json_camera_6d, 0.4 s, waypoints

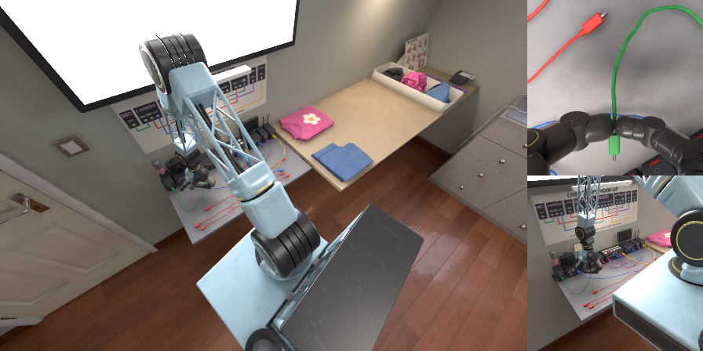R -338 64 1081, -1 57 82, -99 -9 5, 0, tips 0 -13 158, 30 115 165, 0 10 160, -30 115 165. Base. Camera 994, 0 -59 -81
{"arm": {"position": [-0.338, 0.064, 1.081], "rotation": [-0.100, 0.814, -0.573, -0.995, -0.086, 0.051], "gripper": 0.000, "thumb": [0.000, -0.013, 0.158], "index": [0.030, 0.115, 0.165], "middle": [0.000, 0.010, 0.160], "ring": [-0.030, 0.115, 0.165]}, "base": [0.000, 0.000, 0.000]}

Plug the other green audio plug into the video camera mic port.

{"arm": {"position": [-0.395, 0.065, 1.086], "rotation": [0.380, 0.766, -0.519, -0.925, 0.301, -0.233], "gripper": 0.000, "thumb": [0.000, -0.010, 0.156], "index": [0.030, 0.115, 0.165], "middle": [0.000, 0.005, 0.158], "ring": [-0.030, 0.115, 0.165]}, "base": [0.000, 0.000, 0.000]}
